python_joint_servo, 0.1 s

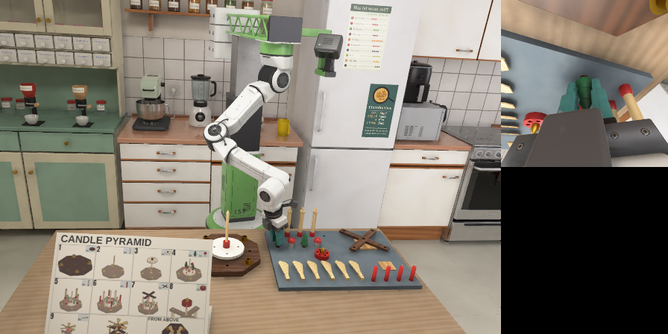R joints 72 57 -113 100 67 -72 108, 737 -93 50, -8 25 -97, -95 -31 0, 23. Torso joints 597. Base. Camera 1909 -623 834, -88 30 -36, 30 95 6
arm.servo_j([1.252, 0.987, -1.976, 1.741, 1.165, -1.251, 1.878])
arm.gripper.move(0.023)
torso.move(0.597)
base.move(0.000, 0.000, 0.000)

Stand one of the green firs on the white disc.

arm.servo_j([1.254, 0.991, -1.973, 1.751, 1.168, -1.257, 1.882])
arm.gripper.move(0.000)
